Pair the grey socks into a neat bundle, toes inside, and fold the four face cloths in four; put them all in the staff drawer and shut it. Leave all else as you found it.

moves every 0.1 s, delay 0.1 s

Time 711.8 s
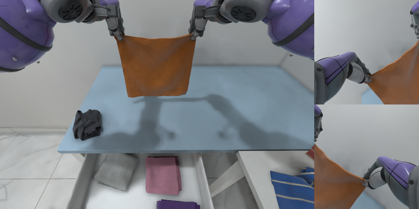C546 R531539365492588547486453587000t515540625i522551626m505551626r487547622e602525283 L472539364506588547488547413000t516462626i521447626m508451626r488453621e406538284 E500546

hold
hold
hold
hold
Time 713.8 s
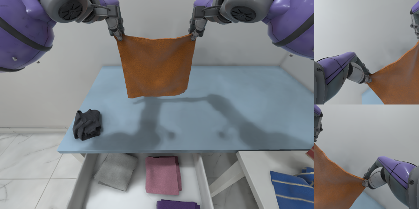C546 R531539365492588546486453587000t515540625i522551626m505551626r487547622e602525283 L472539364506588547488547413000t516462626i521447626m508451626r488453621e406538284 E500546

hold
hold
hold
hold
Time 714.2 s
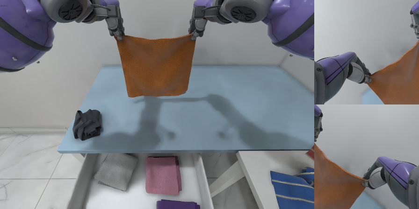C546 R531539365492588546486453587000t515540625i522551626m505551626r487547622e602525283 L472539364506588547488547413000t516462626i521447626m508451626r488453621e406538284 E500546

hold
hold
hold
hold
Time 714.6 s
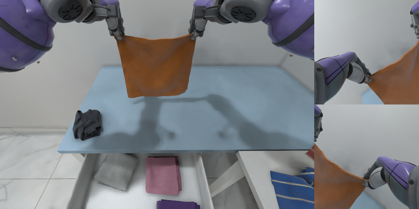C546 R531539365492588546486453587000t515540625i522551626m505551626r487547622e602525283 L472539364506588547488547413000t516462626i521447626m508451626r488453621e406538284 E500546

hold
hold
hold
hold
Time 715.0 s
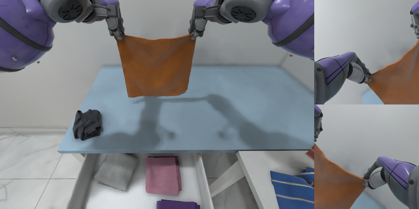C546 R531539365492588546486453587000t515540625i522551626m505551626r487547622e602525283 L472539364506588547488547413000t516462626i521447626m508451626r488453621e406538284 E500546

hold
hold
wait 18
R501504502499500500500 L500505502499499500500
R502508504 L499510504498499500500
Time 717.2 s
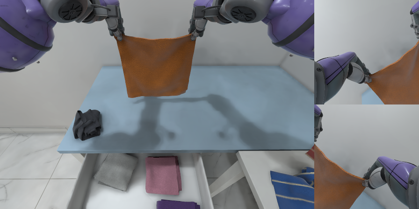C546 R531540365492588546486453587000t515540625i522551626m505551626r487547622e602525284 L472540365506588546489547412000t516462626i521447626m508451626r488453621e407538284 E500546

R502513504498500499500 L498514504497500500500
R502516503497501499500 L498517503497500501500
R502517499496501499500 L498518499497500501500
R501517494496500499500 L499517494497500500500
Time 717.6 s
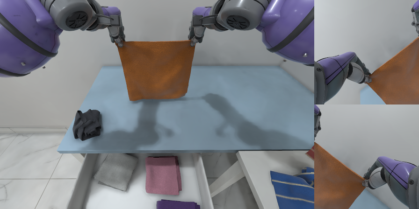C546 R532546366494590542487457589000t515540625i522551626m505551626r487547622e602527284 L471547365505590542488543410000t516462626i521447626m508451626r488453621e407541283 E500546

R500516486497500500500 L500515486497499500500
R500514479497500500500 L500514478497500500500
R500513475497500500500e509502492 L500513475497500501500
R500512475497500499500e509500492 L500512475497500501500e491501492
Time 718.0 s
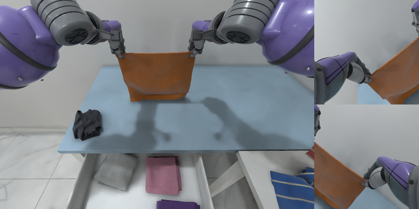C546 R532553358494592538486461591000t515540625i522551626m505551626r487547622e605529281 L471553357505592539489539409000t516462626i521447626m508451626r488453621e404543281 E500546

R500513476497500499500e507500493 L501513476496500500500
R500512478497500500500e507502493 L500512478496500500500
R500512478497500500500 L500513479497500501500
R500513478497500499500 L500513478497500501500
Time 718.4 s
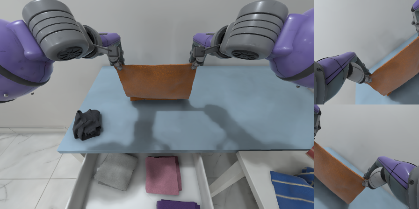C546 R532558348494594535486465593000t515540625i522551626m505551626r487547622e608530278 L471558347504594535489535407000t516462626i521447626m508451626r488453621e400544277 E500546

R500514478497500499500 L501513478497500500500
R500514479496500500500 L500513479497500500500
R500514479496500500500 L500514479496500501500
R500514479497500499500 L500515479496500501500
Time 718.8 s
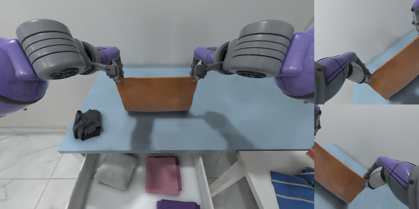C546 R532564338495595530486469594000t515540625i522551626m505551626r487547622e610533276 L472564337504595530488530405000t516462626i521447626m508451626r488453621e398546274 E500546

R500515480497500499500 L500515480497500500500
R500516480496500499500 L500516480496500500500
R500516481496500499500 L501515481496500501500
R500516481496500500500e503502497 L500516481496500501500e496502495
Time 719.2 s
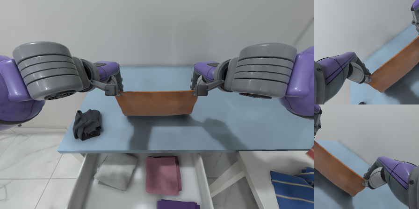C546 R533571329496597526486474596000t515540625i522551626m505551626r487547622e612535274 L472571328503597525488526404000t516462626i521447626m508451626r488453621e396549272 E500546

R500517482496500500500 L500517482496500501500e495502495
R500518483496500499500 L500518483496500500500
R500519483496500499500 L500519483496500500500
R500520484496500499500 L500520484495500501500
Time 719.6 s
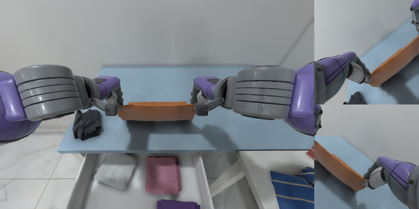C546 R533579321497598520486480597000t515540625i522551626m505551626r487547622e613537273 L472579320503598520488520403000t516462626i521447626m508451626r488453621e395551269 E500546

R500518487496500500500 L500518487496500501500
R499516490496499500500 L500516490496500501500
R499513492496499499500 L500513492
R500509495 L501509495498500500500
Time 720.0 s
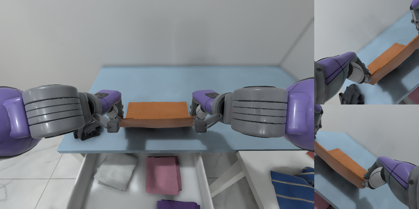C546 R533586316498599515485485598000t515540625i522551626m505551626r487547622e613540272 L472586315501599515488515402000t516462626i521447626m508451626r488453621e395553267 E500546

R500505497 L500505498
hold
R500500500
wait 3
R500499504499500500500 L500499503499501500500
